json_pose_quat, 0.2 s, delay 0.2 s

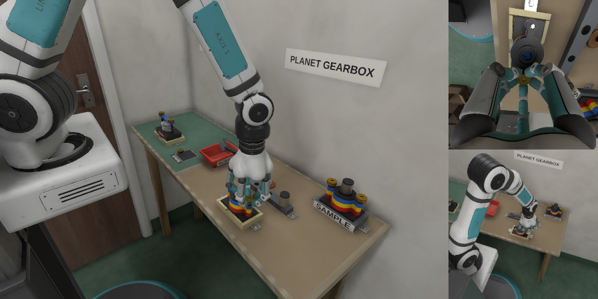R 430 -183 80, -1 0 -100, 68 -73 -1, 20, tips 0 -17 145, 17 -6 145, 11 15 145, -10 15 145, -15 -8 145. Base. Camera 106 -549 511, 49 72 -50, 82 -57 -2
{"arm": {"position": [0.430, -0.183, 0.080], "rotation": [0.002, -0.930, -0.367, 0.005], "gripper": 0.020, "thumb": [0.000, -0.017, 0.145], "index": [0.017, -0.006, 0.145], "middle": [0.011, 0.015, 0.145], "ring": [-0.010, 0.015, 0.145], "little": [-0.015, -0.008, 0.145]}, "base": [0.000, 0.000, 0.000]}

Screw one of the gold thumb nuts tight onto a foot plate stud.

{"arm": {"position": [0.430, -0.183, 0.081], "rotation": [0.002, -0.932, -0.362, 0.005], "gripper": 0.022, "thumb": [0.000, -0.018, 0.145], "index": [0.018, -0.006, 0.145], "ring": [-0.011, 0.015, 0.145], "little": [-0.015, -0.009, 0.145]}}
